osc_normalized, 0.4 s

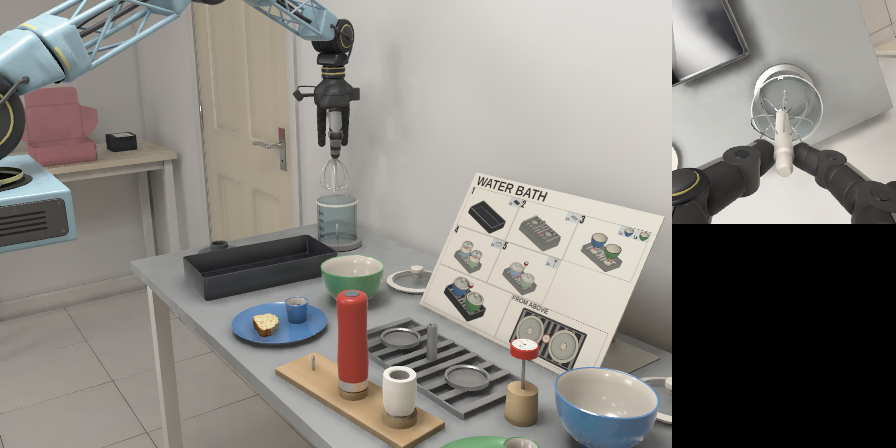R 905 306 264, 1 2 -100, 50 87 3, 10, tips 0 -18 176, 30 100 173, 0 15 178, -30 100 173. Camera -15 -1131 571, 52 81 -29, 84 -54 -2

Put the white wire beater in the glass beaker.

[0.043, 0.024, -0.140, 0.018, -0.003, 0.000, 1.00, 0.000, 0.000, 0.000, 0.000, 0.000, 0.000, 0.000, 0.000, 0.000, 0.000, 0.000, 0.000]
